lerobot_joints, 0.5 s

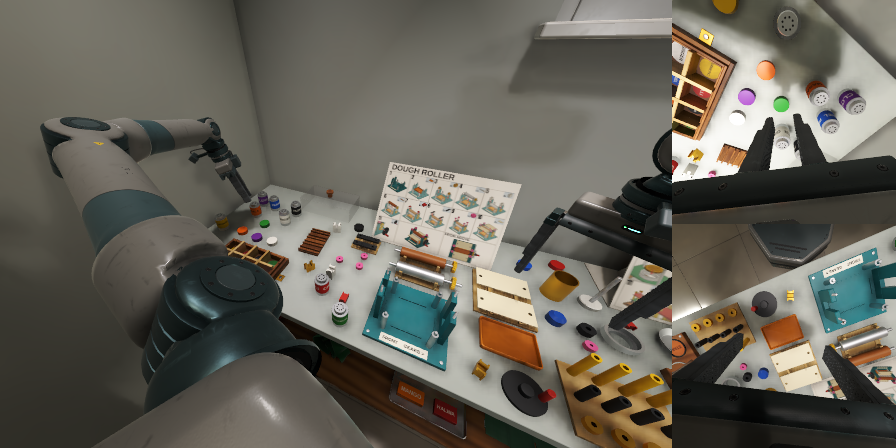R joints 102 12 -84 91 -78 98 -99, 575 32 266, 0 0 -100, 0 100 0, 128. L joints 57 111 -76 68 121 -71 -66, 255 886 148, 25 -8 -97, 31 95 0, 31. Torso joints 669. Base. Head 55 38. Camera 103 74 607, 45 64 -62, 82 -58 0
{"right_j1.pos": 101.6, "right_j2.pos": 11.6, "right_j3.pos": -84.1, "right_j4.pos": 90.9, "right_j5.pos": -78.4, "right_j6.pos": 97.9, "right_j7.pos": -99.3, "right_grip.pos": 100, "left_j1.pos": 56.7, "left_j2.pos": 110.9, "left_j3.pos": -76.2, "left_j4.pos": 67.6, "left_j5.pos": 121.3, "left_j6.pos": -71.4, "left_j7.pos": -65.6, "left_grip.pos": 24, "t1.pos": 669.3, "forward.pos": 0.0, "left.pos": 0.0, "turn_left.pos": 0.0, "pan.pos": 54.6, "tilt.pos": 38.3}

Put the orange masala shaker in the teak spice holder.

{"right_j1.pos": 101.6, "right_j2.pos": 11.6, "right_j3.pos": -84.1, "right_j4.pos": 90.9, "right_j5.pos": -78.4, "right_j6.pos": 97.9, "right_j7.pos": -99.3, "right_grip.pos": 100, "left_j1.pos": 55.2, "left_j2.pos": 101.6, "left_j3.pos": -75.9, "left_j4.pos": 51.1, "left_j5.pos": 121.1, "left_j6.pos": -70.2, "left_j7.pos": -58.2, "left_grip.pos": 45, "t1.pos": 669.3, "forward.pos": 0.0, "left.pos": 0.1, "turn_left.pos": 0.0, "pan.pos": 54.6, "tilt.pos": 38.3}
